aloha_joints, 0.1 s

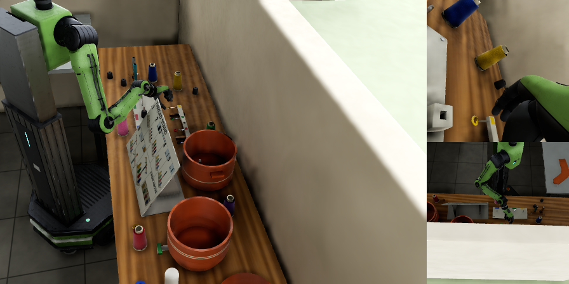R joints -19 26 118 -49 0, 429 -302 74, 26 -36 -89, 96 23 19, 43, tips 15 18 124, 24 76 126, 6 76 126, -10 41 65. Torso joints 745. Camera -775 -1329 1316, 62 37 -69, 58 -81 9
[-0.329, 0.445, 2.063, -0.851, 0.001, 0.45, 0.015, 0.018, 0.124, 0.024, 0.076, 0.126, 0.006, 0.076, 0.126, -0.010, 0.041, 0.065, 0.745]

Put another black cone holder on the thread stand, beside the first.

[-0.173, 0.406, 1.917, -0.859, -0.036, 0.45, 0.015, 0.018, 0.124, 0.024, 0.076, 0.126, 0.006, 0.076, 0.126, -0.010, 0.040, 0.066, 0.745]
